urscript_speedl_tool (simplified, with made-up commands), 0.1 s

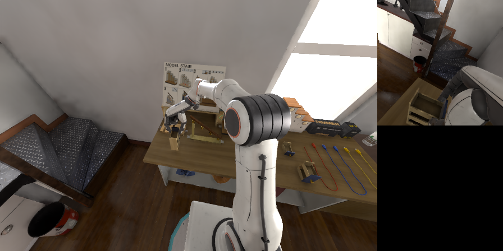R -80 564 508, -4 97 -25, -99 -1 12, 20, tips 21 38 176, 22 96 177, 9 62 93, -14 58 83, -30 58 75. Base. Camera 718, 0 71 70, 100 0 0

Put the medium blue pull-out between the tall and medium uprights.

speedl(in_tool([0.063, -0.161, -0.057, -0.20, -0.06, 1.05]), a=5)
rq_move(246)
set_thumb([0.000, 0.000, 0.000])
set_index([0.000, 0.000, 0.000])
set_middle([0.000, 0.000, 0.000])
set_ring([0.000, 0.000, 0.000])
set_little([0.000, 0.000, 0.000])
set_base([0.000, 0.000, 0.00])
